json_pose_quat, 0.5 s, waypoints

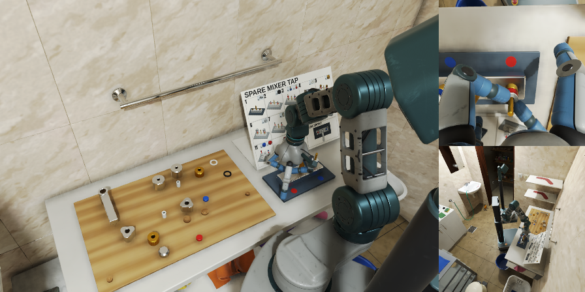R 214 -375 55, 0 0 -100, 98 21 0, 13, tips 0 -16 127, 102 0 153, 0 16 127, -102 0 153. Base. Camera 55 463 916, 34 -66 -67, -88 -47 2
{"arm": {"position": [0.214, -0.375, 0.055], "rotation": [0.001, -0.628, -0.779, 0.002], "gripper": 0.013, "thumb": [0.000, -0.016, 0.127], "index": [0.102, 0.000, 0.153], "middle": [0.000, 0.016, 0.127], "ring": [-0.102, 0.000, 0.153]}, "base": [0.000, 0.000, 0.000]}

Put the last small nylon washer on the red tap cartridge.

{"arm": {"gripper": 0.021, "thumb": [0.000, -0.022, 0.127], "middle": [0.000, 0.021, 0.128], "ring": [-0.102, 0.000, 0.154]}}
